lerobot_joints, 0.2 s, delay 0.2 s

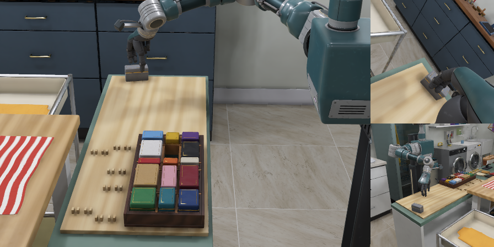R joints 109 61 -120 85 62 -77 93, 595 -451 917, -1 0 -100, 45 -89 -1, 67, tips 15 6 124, 24 88 126, 7 88 125, -10 40 66, -21 39 60. Torso joints 631. Base. Camera 411 1326 1647, 1 -88 -47, -100 -2 1
{"j1.pos": 108.8, "j2.pos": 61.0, "j3.pos": -119.8, "j4.pos": 85.2, "j5.pos": 62.5, "j6.pos": -76.9, "j7.pos": 92.8, "grip.pos": 70, "thumb_x.pos": 15.0, "thumb_y.pos": 5.8, "thumb_z.pos": 124.4, "index_x.pos": 23.7, "index_y.pos": 87.7, "index_z.pos": 125.8, "middle_x.pos": 6.8, "middle_y.pos": 88.1, "middle_z.pos": 125.4, "ring_x.pos": -9.9, "ring_y.pos": 40.4, "ring_z.pos": 65.8, "little_x.pos": -21.2, "little_y.pos": 38.9, "little_z.pos": 59.9, "t1.pos": 631.1, "forward.pos": 0.0, "left.pos": 0.0, "turn_left.pos": 0.0}

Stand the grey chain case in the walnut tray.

{"j1.pos": 104.6, "j2.pos": 57.0, "j3.pos": -119.6, "j4.pos": 63.2, "j5.pos": 66.8, "j6.pos": -74.6, "j7.pos": 88.5, "grip.pos": 70, "thumb_x.pos": 15.0, "thumb_y.pos": 6.3, "thumb_z.pos": 124.4, "index_x.pos": 23.6, "index_y.pos": 87.9, "index_z.pos": 125.8, "middle_x.pos": 6.8, "middle_y.pos": 88.2, "middle_z.pos": 125.5, "ring_x.pos": -9.9, "ring_y.pos": 40.4, "ring_z.pos": 64.9, "little_x.pos": -20.9, "little_y.pos": 38.8, "little_z.pos": 60.0, "t1.pos": 630.8, "forward.pos": 0.0, "left.pos": 0.0, "turn_left.pos": 0.0}
